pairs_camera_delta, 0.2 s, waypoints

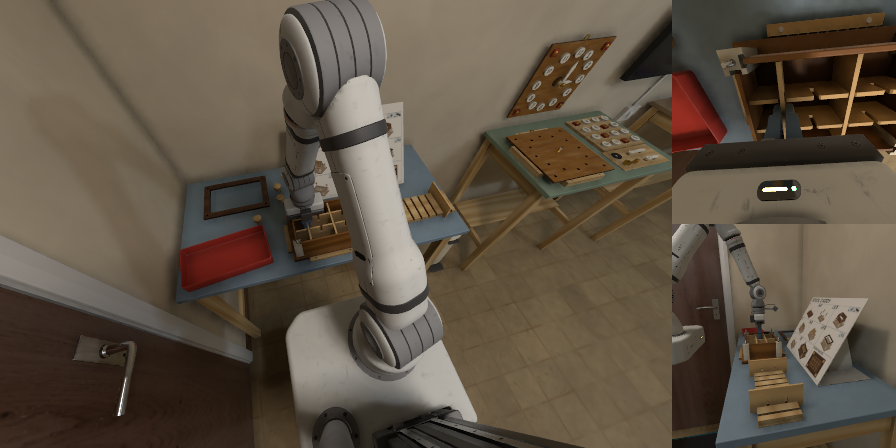R -95 1 809, 0 57 82, 96 -22 15, 4. Base. Camera 738, 0 -56 -83

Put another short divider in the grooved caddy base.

position x=+0 y=+2 z=+3 rotation rx=-0.2 ry=+0.3 rz=+0.4 grip=-4 | base forward=+0 left=+0 turn_left=+0.0
